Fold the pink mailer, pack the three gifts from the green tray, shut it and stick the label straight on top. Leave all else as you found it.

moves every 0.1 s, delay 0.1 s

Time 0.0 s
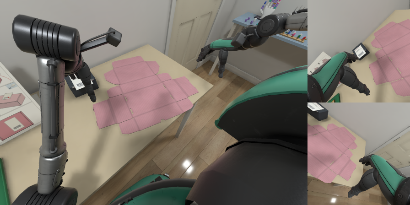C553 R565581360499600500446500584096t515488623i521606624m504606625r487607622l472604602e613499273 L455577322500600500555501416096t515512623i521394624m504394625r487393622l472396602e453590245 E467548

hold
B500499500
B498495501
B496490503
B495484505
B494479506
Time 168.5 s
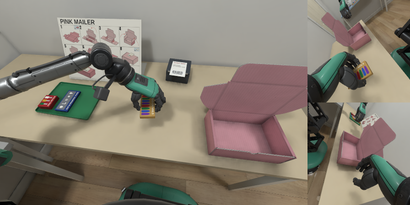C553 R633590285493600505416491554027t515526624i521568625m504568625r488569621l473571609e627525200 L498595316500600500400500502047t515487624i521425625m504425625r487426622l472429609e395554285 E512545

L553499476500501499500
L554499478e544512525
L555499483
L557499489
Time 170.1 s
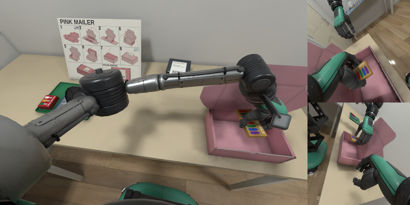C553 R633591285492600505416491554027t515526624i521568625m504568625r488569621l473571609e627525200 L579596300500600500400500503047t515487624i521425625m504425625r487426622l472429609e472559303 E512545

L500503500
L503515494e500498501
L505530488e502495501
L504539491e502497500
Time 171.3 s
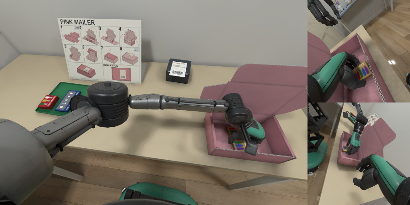C553 R633591285493600505416491554027t515526624i521568625m504568625r488569621l473571609e627525200 L581623297500600500400500503047t515487624i521425625m504425625r487426621l472429609e473566300 E512545

hold
Lt499492500i500505500m500502500r501501500
Lt501500500i500500501m500501500r500501500
Lt500501500i500499500m500499500r500499500l500499500
Lt500501500i500498500m500498500r500498500l500498500
Lt500501500i500497500m500497500r500497500l500497500
Lt500502500i500496500m500497500r500497500l500496500
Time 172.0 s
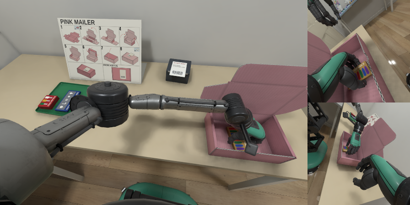C553 R633591285493600505416491554027t515526624i521568625m504568625r488569621l473571609e627525200 L581623297500600500400500503051t515489625i521424625m504423625r488424622l473427609e473566299 E512545

Lt500508500i500489500m500491500r500489500l500487500
Lt500510499i500486499m500490500r500489500l500485500
Li500487499
Lt500505499i500493499m500494500
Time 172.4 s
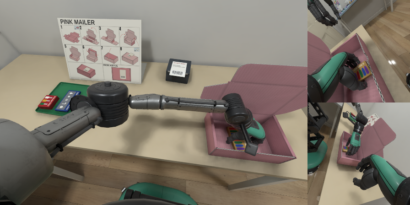C553 R633591285493600505416491554027t515526624i521568625m504568625r488569621l473571609e627525200 L581624297500600500400500503068t515497624i521412625m504416625r487414622l472412609e473566299 E512545

L499491502t500498500i500501500l500499500
L498474505t500496501i500504501m500495501r500499500
L498458507m500499501
L498453507m500501500e498475512
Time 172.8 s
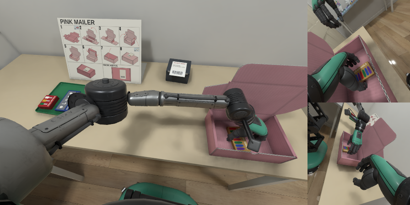C553 R633591285492600505416491554027t515526624i521568625m504568625r488569621l473571609e627525200 L580617298500600500400500503071t515496624i521411625m504410625r487412622l473411609e472565300 E512545

L492457507t500499500i500501500e493474513
L482463506e482480513
L468470505e469488513
L456477503e458492512
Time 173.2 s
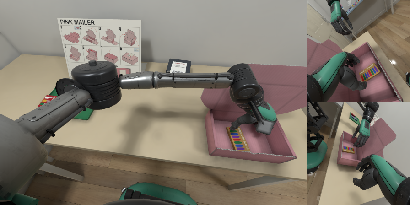C553 R633591285492600505416491554027t515526624i521568625m504568625r488569621l473571609e627525200 L575600301501600500400501503068t515495624i521412625m504411625r487411622l473411609e468556306 E512545

L448484503
L445489504
L444494506
L445498507
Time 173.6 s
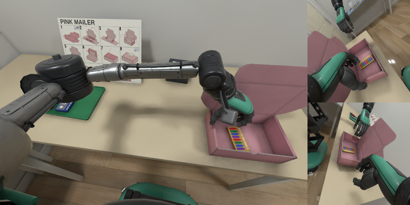C553 R633591285492600505416491554027t515526624i521568625m504568625r488569621l473571609e627525200 L557594302501600500400501503068t515495624i521412625m504411625r487411622l473411609e449554309 E512545

L445500507e445497492
L444501507e445495488
L444500508e445494484
L444501509e447494479
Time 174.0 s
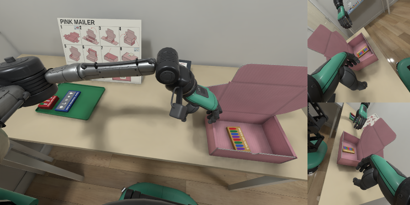C553 R633591285492600505416491554027t515526624i521568625m504568625r488569621l473571609e627525200 L532594305501600500400501503068t515495624i521412625m504411625r487411622l473411609e426552306 E512545

L445501511
L446501515500501501500
L446501517
L446501519499502501500
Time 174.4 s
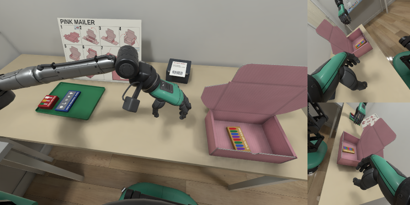C553 R633591285492600505416491554027t515526624i521568625m504568625r488569621l473571609e627525200 L510594310501600500400501503068t515495624i521412625m504411625r487411622l473411609e406550296 E512545

L447500518
L447500519
L447501518500501500500
L447500519500502500500
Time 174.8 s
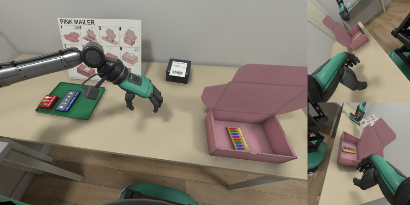C553 R633591285492600505416491554027t515526624i521568625m504568625r488569621l473571609e627525200 L488594317501600500400501505068t515495624i521412625m504411625r487411622l473411609e391546283 E512545

L447500518
L447500519500501501500
L447501518500501501500
L448500518
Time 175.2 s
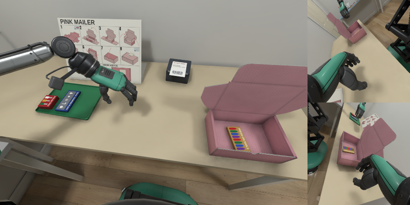C553 R633591285492600505416491554027t515526624i521568625m504568625r488569621l473571609e627525200 L466594324501600500400501507068t515495624i521412625m504411625r487411622l473411609e383541272 E512545

L448500518500502500500
L447500519
L447500518500502501500
L447500518
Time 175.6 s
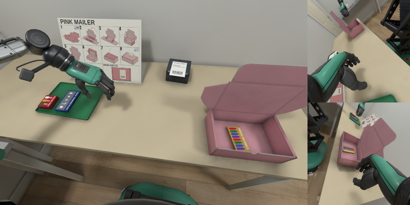C553 R633591285493600505416491554027t515526624i521568625m504568625r488569621l473571609e627525200 L444594332501600500400501509068t515495624i521412625m504411625r487411622l473411609e380537265 E512545

L447500518500501501500
L447500519500501501500
L450500517500502501500t500506500i500494500m500494500r500494500l500494498
L454502515t500510500i500490500m500491500r500490500l500492497
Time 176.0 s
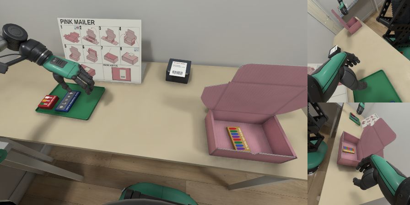C553 R633591285493600505416491554027t515526624i521568625m504568625r488569621l473571609e627525200 L423594339500600500401500511068t515495624i521412625m504411625r487411622l473411609e380537265 E512545

L457503514l500492497
L459503513e505503513
L459503513500501501500t500501500e507503514
L458503514e509504518
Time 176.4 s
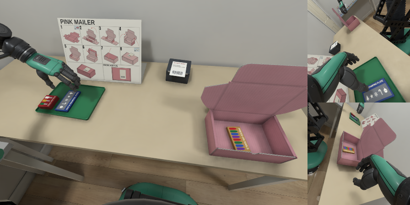C553 R633591285493600505416491554027t515526624i521568625m504568625r488569621l473571609e627525200 L405595344500600500401500512087t515504624i521402625m504403625r487402622l473403606e381539268 E512545

L458504514
L458503514500501501500
L467502510
L483501505
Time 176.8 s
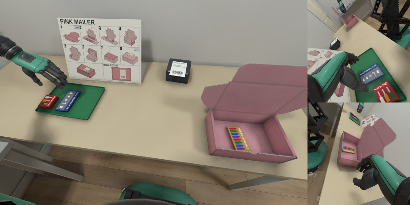C553 R633590285493600505416491554027t515526624i521568625m504568625r488569621l473571609e627525200 L388596349500600500401500513087t515504624i521402625m504403625r487402622l473403606e386541277 E512545

hold
hold
hold
hold
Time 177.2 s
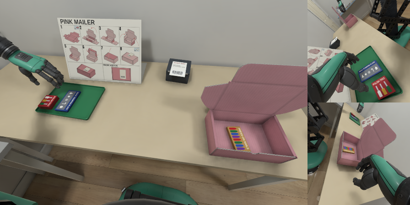C553 R633590285493600505416491554027t515526624i521568625m504568625r488569621l473571609e627525200 L385596350500600500401500513087t515504624i521402625m504403625r487402622l473403606e388542280 E512545

L511515498r500501500
L520530496t500499500i500501500
L522540496
L516541498500499499500
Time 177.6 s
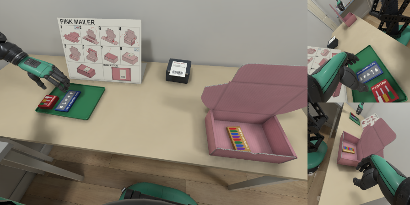C553 R633591285493600505416491554027t515526624i521568625m504568625r488569621l473571609e627525200 L390604349499600500401499513086t515504625i521403625m504403625r487402622l473403606e387543278 E512545

L510538499
L505533499
L502526499
L500520500
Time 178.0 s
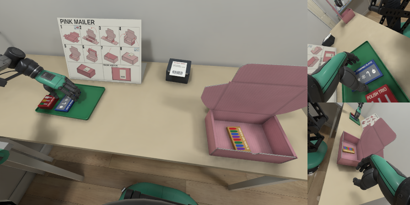C553 R633590285493600505416491554027t515526624i521568625m504568625r488569621l473571609e627525200 L394619349500600499401500513085t515503624i521403625m504403625r487402622l473403606e389548279 E512545

L499511500
hold
hold
Lt500498500i500502500m500503500r500503500l499503501
Lt500495500i500505500m500506500r500505500l500505502
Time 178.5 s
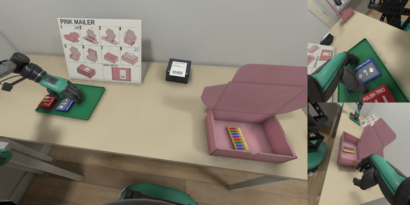C553 R633591285493600505416491554027t515526624i521568625m504568625r488569621l473571609e627525200 L394623349500600500401500513085t515503624i521403625m504403625r487402622l473403606e390550280 E512545

Lr500505500l500505502
Lt500496500i500504500m500506501r500505500l500506501
Lt500496500i500505500m500506501r500505500
Lt500496500r500505500
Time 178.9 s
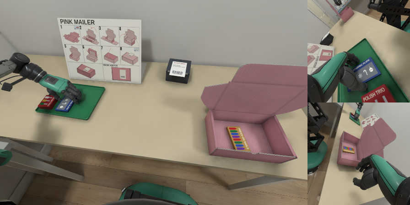C553 R633591285493600505416491554027t515526624i521568625m504568625r488569621l473571609e627525200 L394623349500600500401500513076t515499625i521408625m504407625r487408621l473412609e390550280 E512545

L500501500t500496500i500504500m500505500r500505500l499499499
Lt500496500i500505500m500505500r500505500l499497498
Lt500496500i500505500m500505500r500505500l499497498
Lt500495500i500505500m500505500r500505500l499493498
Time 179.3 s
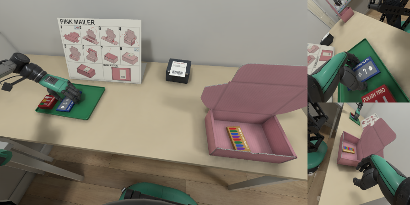C553 R633591285493600505416491554027t515526624i521568625m504568625r488569621l473571609e627525200 L394623349500600500401500513067t515495624i521414625m504412625r487415621l474418611e390550280 E512545

Lt500501500i500499500m500505500r500501500l499492498
Lm500505500
Lm500505500r500499500
Lt500499500m499500500
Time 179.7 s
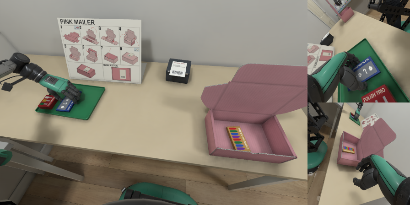C553 R633591285493600505416491554027t515526624i521568625m504568625r488569621l473571609e627525200 L394623349500600500401500513065t515495624i521415625m504416625r487417622l473411609e390550280 E512545

Lt500493500i500503500m500501500r500501500
Lt500487500i500506500m500502500
Lt500484500i500508500m500504500r500502500
hold
Lt500485499i500508499m500506499r500502500
hold
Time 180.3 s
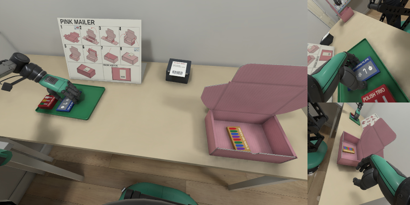C553 R633591285493600505416491554027t515526624i521568625m504568625r488569621l473571609e627525200 L394623349500600500401500513061t515493625i521416625m504416625r487417622l473410609e390550280 E512545

hold
L500487500
L500471500
L503455499e488479489
L507448498
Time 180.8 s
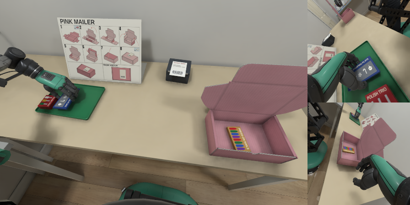C553 R633590285493600505416491554027t515526624i521568625m504568625r488569621l473571609e628525200 L394616348500600500401500513061t515493624i521416625m504417625r487417622l473410609e389548278 E512545

L512448495500500500500
L518455493
L532472488
L545488484
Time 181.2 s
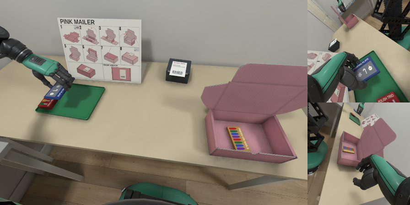C553 R633590285493600505416491554027t515526624i521568625m504568625r488569621l473571609e627525200 L400596347499600500401499513061t515493624i521416625m504417625r487417622l473410609e384540273 E512545

L553498481
L554499480
L555499481
L554499481
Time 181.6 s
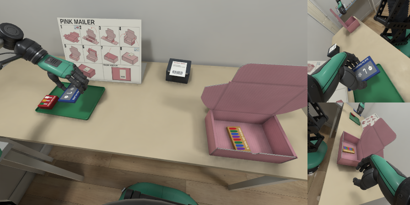C553 R633590285493600505416491554027t515526624i521568625m504568625r488569621l473571609e627525200 L421595339499600500401499513061t515493624i521416625m504417625r487417622l473410609e380537266 E512545

L555500481
L554500481
L555500481
L554500482
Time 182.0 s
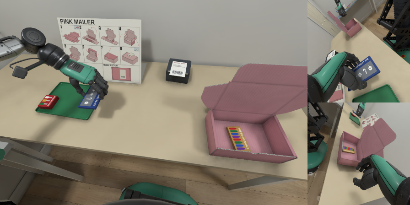C553 R633590285493600505416491554027t515526624i521568625m504568625r488569621l473571609e627525200 L441595333499600500401499513061t515493624i521416625m504417625r487417622l473410609e380537266 E512545

L554500482e506505513
L554500481500499499500e509505517
L554499481
L553500481
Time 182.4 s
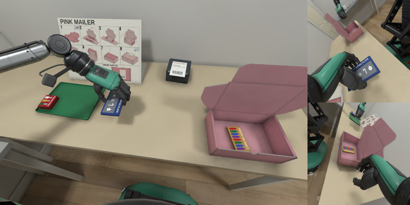C553 R633590285493600505416491554027t515526624i521568625m504568625r488569621l473571609e627525200 L466595324500600500401500512061t515493624i521416625m504417625r487417622l473410609e383540271 E512545

L553499482
L554500482
L554500481
L554500481
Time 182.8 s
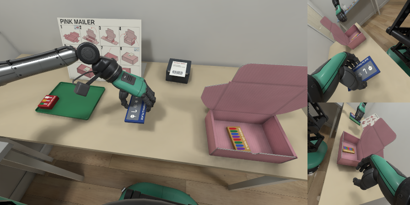C553 R633590285493600505416491554027t515526624i521568625m504568625r488569621l473571609e627525200 L488595317500600500401500512061t515493624i521416625m504417625r487417622l473410609e390545281 E512545

L554499481e532509530
L554499481
L553499482500499500500
L553500483
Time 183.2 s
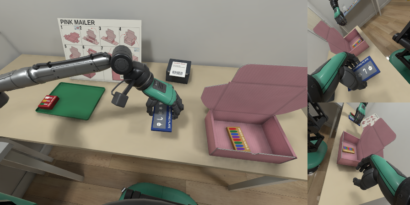C553 R633591285493600505416491554027t515526624i521568625m504568625r488569621l473571609e627525200 L510595309500600499401500512061t515493624i521416625m504417625r487417622l473410609e403550294 E512545

L555499487
L556500490e551505522
L556499492e553502519
L556499493e554502514
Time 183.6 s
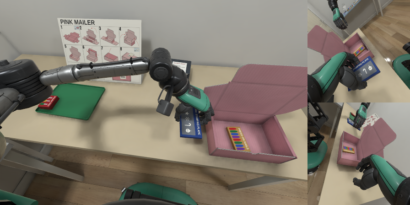C553 R633591285493600505416491554027t515526624i521568625m504568625r488569621l473571609e627525200 L533595304499600499401499511061t515493624i521416625m504417625r487417622l473410609e423553305 E512545

L556499493e555502509
L557500493e555501505
L556501494e555500501
L556502496e554500496
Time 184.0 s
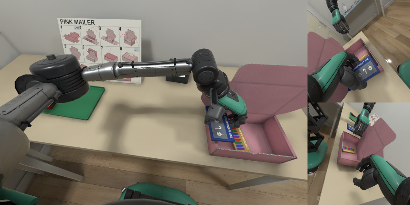C553 R633591285493600505416491554027t515526624i521568625m504568625r488569621l473571609e627525200 L556595301499600499401499511061t515493624i521416625m504417625r487417622l473410609e446553309 E512545

L557501497e554498492
L553502497e551493490
L534502498e532493493
Le511496497
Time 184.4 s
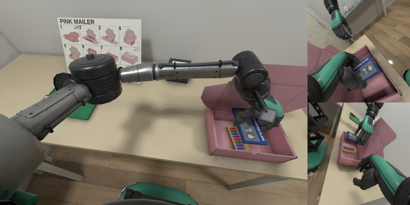C553 R633590285493600505416491554027t515526624i521568625m504568625r488569621l473571609e627525200 L578596300499600499401499511061t515493624i521416625m504417625r487417622l473410609e469552306 E512545

L500500502
hold
L500502501500500499500
L504514501
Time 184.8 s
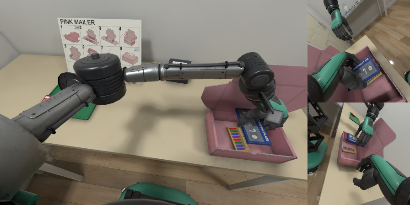C553 R633590285493600505416491554027t515526624i521568625m504568625r488569621l473571609e628525200 L579596300500600500401500511061t515493624i521416625m504417625r487417622l473410609e472551306 E512545

L506527500
L505536499
L502536500t499485499m501505500r500502500
L500532500
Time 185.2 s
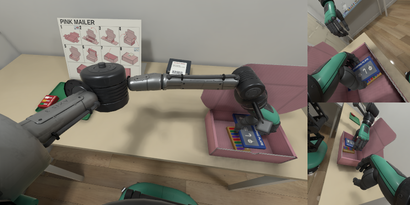C553 R633591285493600505416491554027t515526624i521568625m504568625r488569621l473571609e627525200 L581608300500600499401500511061t515493624i521416625m504417625r487417622l473410609e473556304 E512545

L500527500e501509496
L500522500
L500517500
L499509500500499500500
